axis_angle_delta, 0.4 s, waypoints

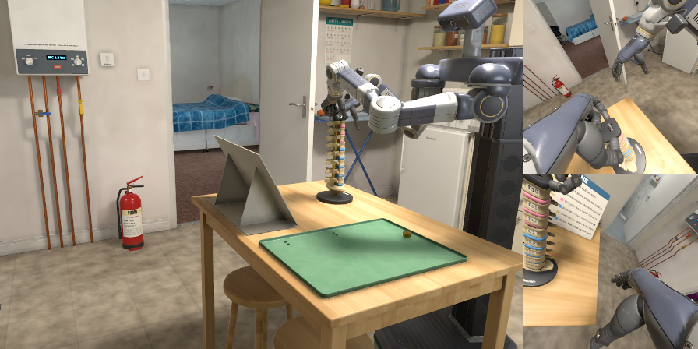R 351 -422 1005, 0 0 -100, 100 0 0, 96, tips 15 -12 123, 21 106 124, 4 106 125, -13 107 122, -28 104 102. L 425 -200 1067, -34 -8 -94, -28 96 2, 20, tips 17 -22 107, 17 -70 109, 7 -45 63, -10 -43 55, -22 -42 51. Base. Camera 822 1497 1275, -5 -97 -25, -100 5 1

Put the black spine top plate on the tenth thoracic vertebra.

right position: 0.0 0.1 0.0; rotation: -0.81 -0.59 0.03 0.1
left position: 0.0 0.0 0.0; rotation: -0.54 0.23 -0.81 0.4; gripper: 9.3; thumb: 0.0 3.2 1.6; index: 0.6 -3.5 1.6; middle: -0.2 -6.0 6.3; ring: 0.0 0.3 1.0; little: 0.1 0.2 0.7
base: 0.0 0.0 0.0
